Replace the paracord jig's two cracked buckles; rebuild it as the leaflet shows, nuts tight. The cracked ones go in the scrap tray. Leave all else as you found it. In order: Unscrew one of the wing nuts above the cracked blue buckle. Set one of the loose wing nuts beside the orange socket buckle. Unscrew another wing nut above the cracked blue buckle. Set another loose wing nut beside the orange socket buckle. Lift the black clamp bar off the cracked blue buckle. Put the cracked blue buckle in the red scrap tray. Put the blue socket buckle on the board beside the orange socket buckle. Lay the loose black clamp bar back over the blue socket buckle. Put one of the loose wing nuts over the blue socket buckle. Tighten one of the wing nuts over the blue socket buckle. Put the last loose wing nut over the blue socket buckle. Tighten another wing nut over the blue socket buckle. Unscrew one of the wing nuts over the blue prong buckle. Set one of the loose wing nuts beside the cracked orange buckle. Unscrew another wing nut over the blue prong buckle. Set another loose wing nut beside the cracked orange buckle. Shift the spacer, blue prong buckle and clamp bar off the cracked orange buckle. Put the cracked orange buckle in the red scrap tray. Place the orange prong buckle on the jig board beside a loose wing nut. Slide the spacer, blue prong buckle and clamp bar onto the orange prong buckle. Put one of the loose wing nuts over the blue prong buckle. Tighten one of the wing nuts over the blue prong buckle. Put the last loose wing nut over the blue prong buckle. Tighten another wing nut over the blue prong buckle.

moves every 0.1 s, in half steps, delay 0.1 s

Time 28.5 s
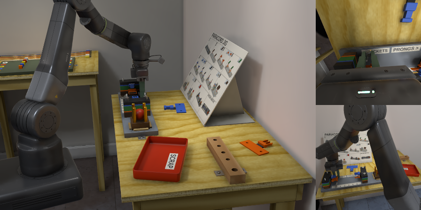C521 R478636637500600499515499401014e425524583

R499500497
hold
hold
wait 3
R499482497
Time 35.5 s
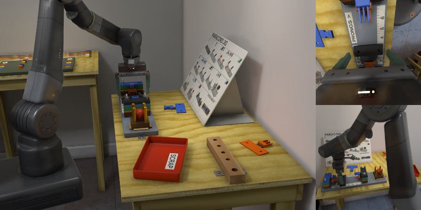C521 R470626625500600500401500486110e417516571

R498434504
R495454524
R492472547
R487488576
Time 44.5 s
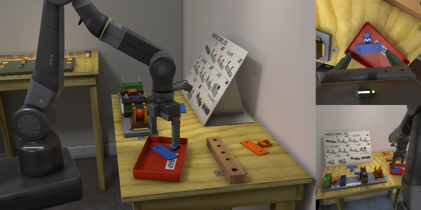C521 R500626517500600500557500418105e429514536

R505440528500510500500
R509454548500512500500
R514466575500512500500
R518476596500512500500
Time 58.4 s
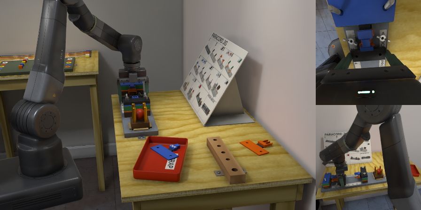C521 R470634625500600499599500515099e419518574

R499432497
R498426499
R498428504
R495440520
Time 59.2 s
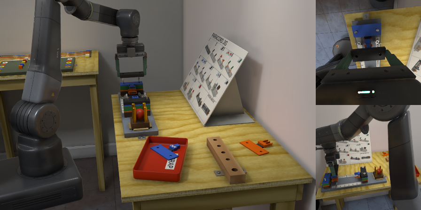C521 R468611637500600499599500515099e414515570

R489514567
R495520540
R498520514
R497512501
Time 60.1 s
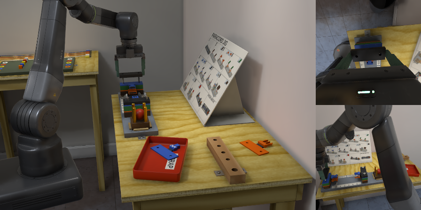C521 R466616650500600499599500515099e416520581

R500506496
R499506497
R499506497
R499504497
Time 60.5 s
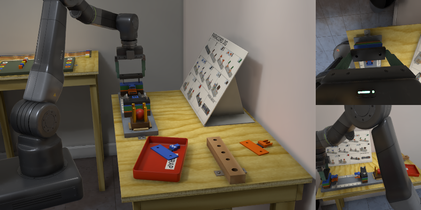C521 R466617649500600499599500515099e416520581

hold
hold
hold
R499518497
R499534497
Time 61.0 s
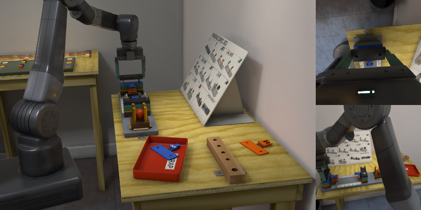C521 R466618649500600499599500515099e417521582

R499526497
R499508497503500499511
R499500497
R499498497500500500500
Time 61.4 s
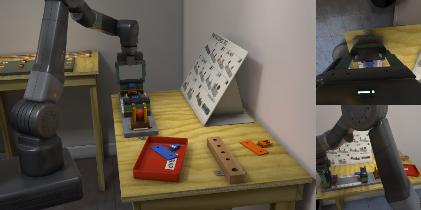C521 R466623649500600500599500515099e417521583

hold
hold
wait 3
R501482498
R499466497500502500460
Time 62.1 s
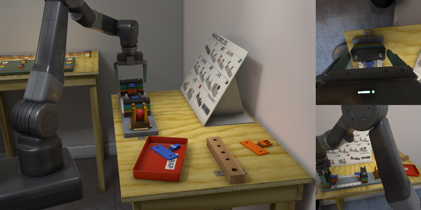C521 R466623649500600500599500515110e417521583

R498456495500512500460
R497456492500524500460
R491466485500544500460
R487478476500562500460
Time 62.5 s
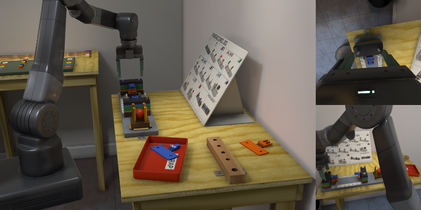C521 R466615649500600500600500505074e416520580

R485488471500576500471
R484494468500586500500
R482496468502592501500
R482498468502594501500
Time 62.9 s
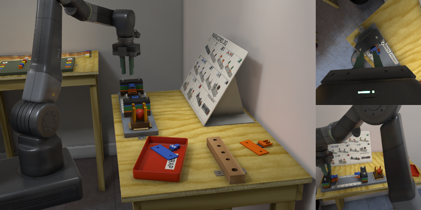C521 R463612643500600499587500451026e413517575

R484500468500592500500
R483504470500584500500
R486508474500574500500
R490510478500562500500
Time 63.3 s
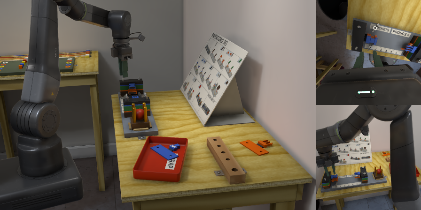C521 R459613637500600500537500407026e410514569

R495506487500536500500
R498500495500512500500
hold
hold
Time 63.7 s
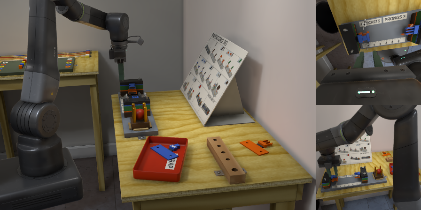C521 R458614634500600500507500400026e409514567

R498510499
R498526499
R500546500
R501562498
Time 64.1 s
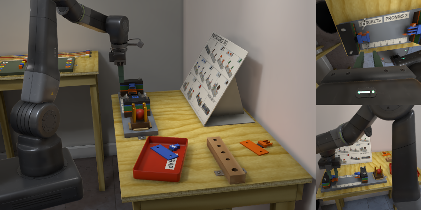C521 R458618634500600500508500400026e410514568

R499570497
R501566498
R501550498
R499530497
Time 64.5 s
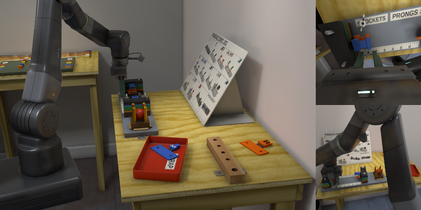C521 R458633634500600500508500400026e413517575

R499514497
hold
hold
R499498497500500500474
hold
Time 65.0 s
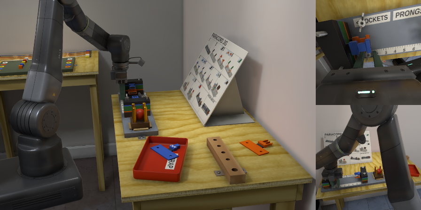C521 R458636634500600500508500400026e414518578

hold
hold
hold
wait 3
R500484500
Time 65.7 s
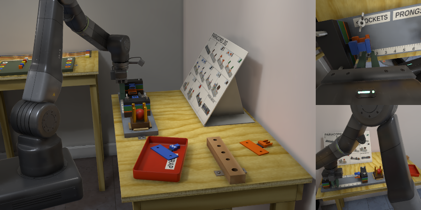C521 R458636634500600500508500400014e414518578

R500468500
R499448497
R499432497
R498424499500496500500
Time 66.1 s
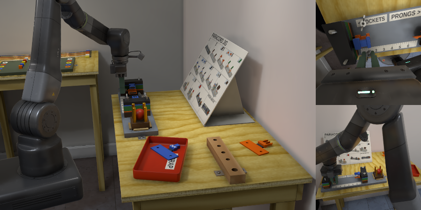C521 R458628634500600500508500400014e412517574

R498430504500488500500
R501448518500474500500
R499466535499462502500
R498486552499454502500
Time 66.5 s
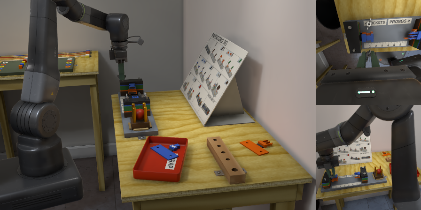C521 R458614637500600500522500402014e410514569

R499502559500454500500
R501512542501464498500
R500514520500474500500
R499508506502486501500
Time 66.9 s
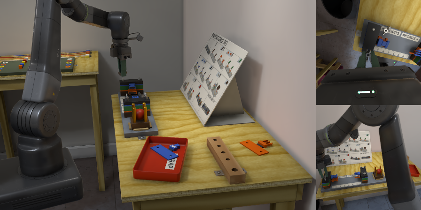C521 R457615648500600499550499414014e412517577

R500502500
hold
hold
R499502497
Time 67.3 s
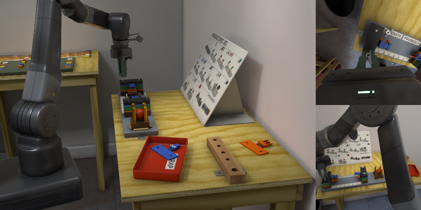C521 R458616648500600500554500416014e412518578

R499504497
R499508497
R499510497
R499512497
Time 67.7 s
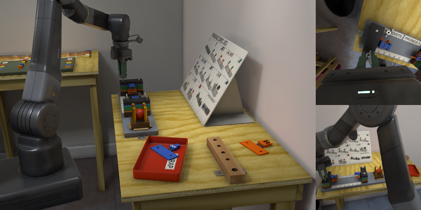C521 R457618648500600500553500416014e412518578

R499512497
hold
R499502497
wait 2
R499502497500546500500
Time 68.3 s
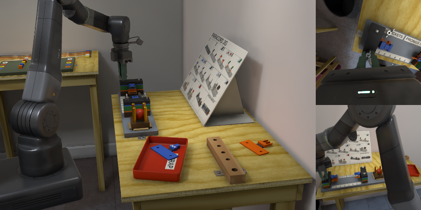C521 R458619648500600500553500415014e412519579

R499502497500586500522
R499502497500562500500
R499502497500522500500
hold
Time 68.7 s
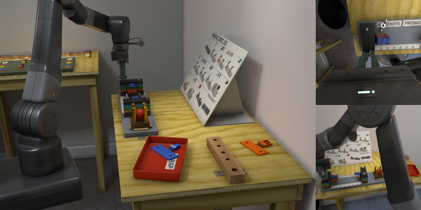C521 R458619648500600500517500401014e412519579

hold
hold
hold
R504488491
R509480484
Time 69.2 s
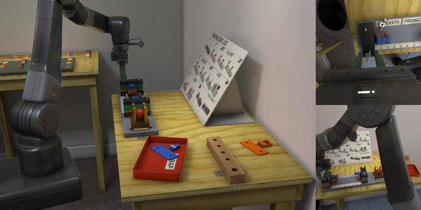C521 R458619648500600500515500401036e412519579

R521482488
R531492490
R524498471
R506498452
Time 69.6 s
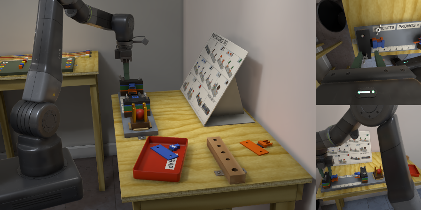C521 R463617645500600500515500401036e414518578

R480498458
R457498474
R448498503
R456498524
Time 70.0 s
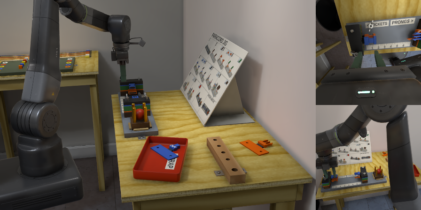C521 R458617639500600500514500401036e411515572

R488500536
R520500538
R543500526
R552500506
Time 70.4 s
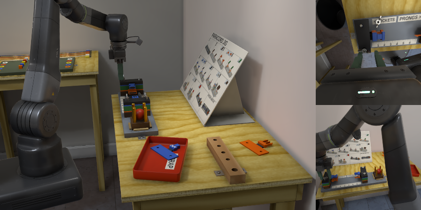C521 R457617646500600499515499401036e411517576

R538500474
R514500449
R483498455
R459498475
